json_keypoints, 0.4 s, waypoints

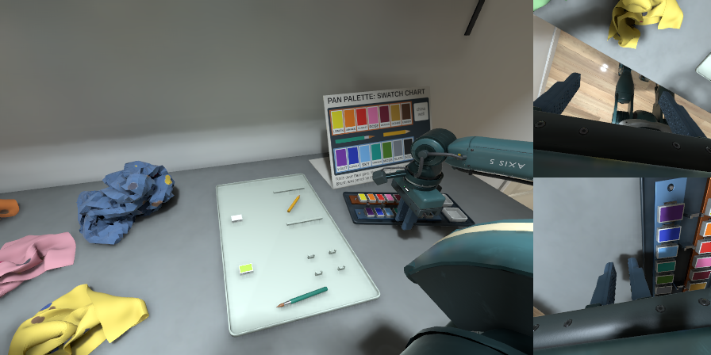R 278 -539 56, -4 -7 -100, 90 -44 0, 19. L 283 210 283, 0 0 -100, 0 -100 0, 110. Base. Head -30 36. Camera 105 -44 479, 70 -40 -59, -50 -87 0
{"right": {"points": [282.4, -531.1, 175.6, 260.4, -530.9, 56.1, 295.3, -547.8, 55.9]}, "left": {"points": [283.4, 210.1, 403.0, 283.5, 145.1, 283.0, 283.3, 275.1, 283.0]}, "base": [0.0, 0.0, 0.000], "head": [-0.523, 0.629]}

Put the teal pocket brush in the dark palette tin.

{"right": {"points": [281.7, -371.8, 174.4, 255.8, -384.9, 56.3, 292.7, -396.8, 55.9]}, "left": {"points": [283.3, 210.0, 403.2, 283.6, 145.0, 283.2, 283.3, 275.0, 283.2]}}
